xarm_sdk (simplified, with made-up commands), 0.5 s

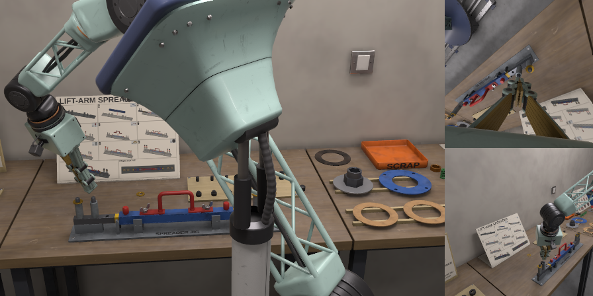R 797 184 159, 11 -36 -93, 95 31 0, 0. Base. Camera -490 549 869, 77 -48 -42, -53 -85 0
arm.set_servo_cartesian([796.9, 184.2, 158.7, -179.9, 22.3, 107.8])
arm.set_gripper_position(0)
base.move(0.0, 0.0, 0.0)

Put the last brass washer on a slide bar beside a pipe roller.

arm.set_servo_cartesian([856.6, 91.7, 131.9, -180.2, 22.1, 100.9])
arm.set_gripper_position(215)
base.move(-0.1, 0.1, 0.0)
